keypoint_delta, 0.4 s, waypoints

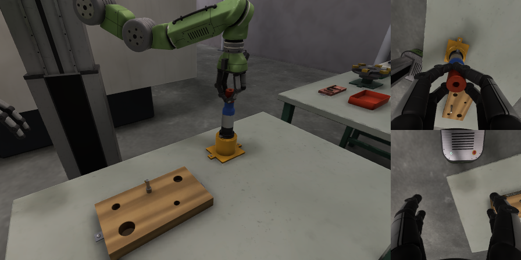R -499 258 420, 0 100 0, 95 0 31, 126, tips 18 -74 147, 18 74 147, -18 74 147, -18 -74 147. L 112 269 668, -1 100 0, 72 1 -69, 0, tips 23 0 143, 18 -13 147, -18 -2 143, -18 9 146. Base. Camera 497, -1 51 86, 100 1 0

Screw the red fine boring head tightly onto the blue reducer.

R500500500500500500500500500 L498498500511500493495500510t496518504i500494500m500483503r500509501 B500500500
